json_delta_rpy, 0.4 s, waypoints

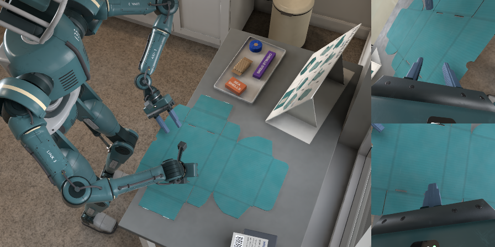R 535 -107 832, 8 50 -86, 96 21 21, 0. L 418 58 831, 64 -40 -66, -76 -27 -59, 50. Base. Camera 842 -841 2322, -21 52 -83, 95 30 -5

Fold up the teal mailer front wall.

{"right": {"position": {"x": 0.0, "y": 43.9, "z": -17.0}, "rotation": {"roll": 14.7, "pitch": 14.6, "yaw": -15.7}}, "left": {"position": {"x": -60.5, "y": -39.7, "z": -12.6}, "rotation": {"roll": 10.7, "pitch": -5.7, "yaw": -19.5}}, "base": {"forward": -0.2, "left": 0.1, "turn_left": 0.0}}
